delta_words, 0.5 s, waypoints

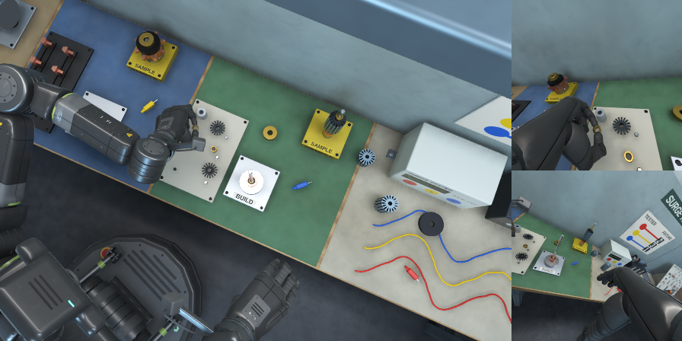R 0 775 -95, 0 100 0, 71 0 71, 96, tips 15 -12 123, 21 106 124, 4 106 125, -13 107 122, -28 104 102. L -147 974 260, 34 94 4, 13 0 -99, 3, tips 18 -33 106, 18 -59 108, 6 -44 67, -10 -41 60, -21 -40 54. Camera 1800, 0 99 16, 100 0 0

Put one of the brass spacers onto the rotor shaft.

R down 1 L right 51 up 68 near 50 cw 19 close 3t500499499i501503498m500500500r500500500l500500500
